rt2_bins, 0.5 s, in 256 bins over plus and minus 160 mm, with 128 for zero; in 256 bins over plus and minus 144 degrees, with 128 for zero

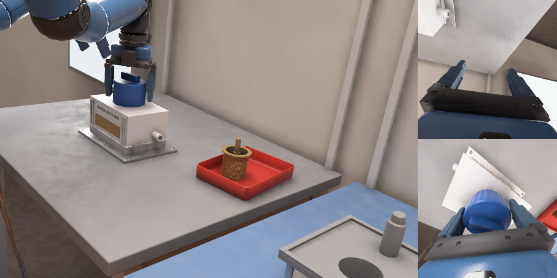R 439 161 134, 0 0 -100, 85 -52 0, 94. L 416 403 195, 44 16 -88, -34 94 0, 94. Base. Camera 40 -906 461, 49 80 -35, 87 -48 12

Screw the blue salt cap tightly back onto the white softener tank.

0 128 128 157 128 128 128 0 128 128 128 128 128 128 1 128 128 128
